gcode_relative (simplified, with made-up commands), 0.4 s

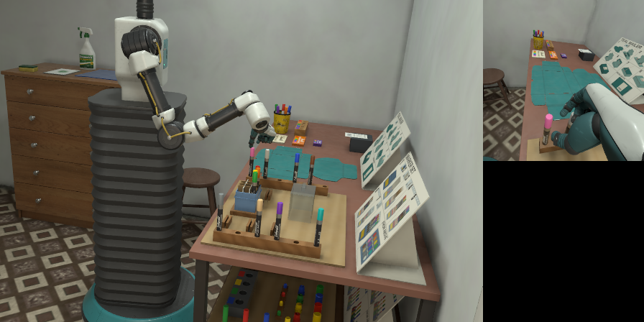R 441 -88 198, -27 41 -87, 62 76 17, 15, tips 15 25 125, 15 68 125, 6 43 74, -10 41 66, -21 39 59. Base. Camera 411 -1879 731, -1 95 -32, 100 3 7

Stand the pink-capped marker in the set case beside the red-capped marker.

G91 G1 X-3.8 Y29.7 Z-29.7 A0.1 B0.1 C0.5 S14.9
